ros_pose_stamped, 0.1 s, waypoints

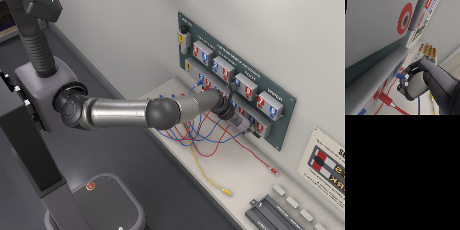R 555 -407 144, 47 7 -88, 6 -100 -5, 0, tips 11 35 89, 15 51 93, 5 38 53, -8 36 46. Base. Camera -143 -952 1269, 36 52 -77, 80 -60 -4
pose: {position: {x: 0.5549, y: -0.4070, z: 0.1439}, orientation: {x: -0.969, y: -0.024, z: -0.242, w: 0.032}}
gripper: {position: 0.0000}
thumb: {thumb_x: 0.0109, thumb_y: 0.0347, thumb_z: 0.0886}
index: {index_x: 0.0147, index_y: 0.0513, index_z: 0.0931}
middle: {middle_x: 0.0055, middle_y: 0.0376, middle_z: 0.0529}
ring: {ring_x: -0.0083, ring_y: 0.0363, ring_z: 0.0463}
base: {forward: 0.0000, left: 0.0000, turn_left: 0.000}

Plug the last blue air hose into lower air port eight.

pose: {position: {x: 0.5644, y: -0.4007, z: 0.1482}, orientation: {x: -0.967, y: -0.047, z: -0.250, w: -0.022}}
gripper: {position: 0.0007}
thumb: {thumb_x: 0.0194, thumb_y: 0.0571, thumb_z: 0.0686}
index: {index_x: 0.0224, index_y: 0.0220, index_z: 0.0676}
middle: {middle_x: 0.0055, middle_y: 0.0376, middle_z: 0.0524}
ring: {ring_x: -0.0084, ring_y: 0.0364, ring_z: 0.0462}
base: {forward: 0.0002, left: 0.0002, turn_left: 0.001}
